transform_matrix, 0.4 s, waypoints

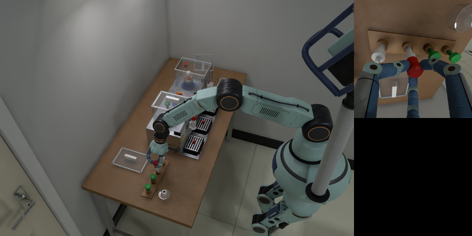R 636 190 816, 9 22 -97, 33 91 24, 22, tips 0 -14 141, 15 14 144, -19 11 145. Base. Camera 193 987 2078, 26 -64 -72, -93 -36 -2
matrix: -0.939 0.331 0.090 0.636 0.343 0.913 0.220 0.190 -0.010 0.238 -0.971 0.816; gripper: 0.022; thumb: 0.000 -0.014 0.141; index: 0.015 0.014 0.144; middle: -0.019 0.011 0.145
base: 0.000 0.000 0.000

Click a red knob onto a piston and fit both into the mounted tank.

matrix: -0.939 0.331 0.091 0.636 0.343 0.913 0.220 0.190 -0.010 0.238 -0.971 0.813; gripper: 0.041; thumb: 0.000 0.020 0.115; index: -0.028 -0.017 0.094; middle: 0.028 -0.016 0.093
